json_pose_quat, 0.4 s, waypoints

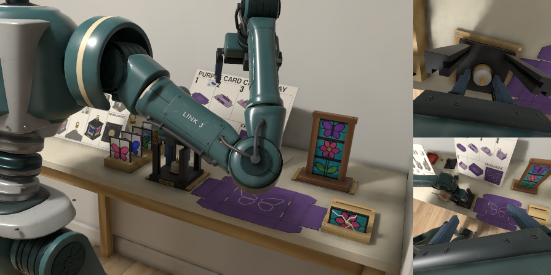R 318 -373 1166, 56 31 -77, 48 -87 -1, 110. L 426 -133 848, 0 1 -100, 1 -100 -1, 50. Base. Camera -538 -705 1352, 84 41 -35, 46 -89 5
{"right": {"position": [0.318, -0.373, 1.166], "rotation": [0.089, -0.911, -0.234, -0.328], "gripper": 0.110}, "left": {"position": [0.426, -0.133, 0.848], "rotation": [0.003, -1.000, -0.004, -0.001], "gripper": 0.050}, "base": [0.000, 0.000, 0.000]}

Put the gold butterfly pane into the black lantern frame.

{"left": {"position": [0.436, -0.122, 0.938], "rotation": [0.002, -0.999, 0.048, -0.003], "gripper": 0.024}}
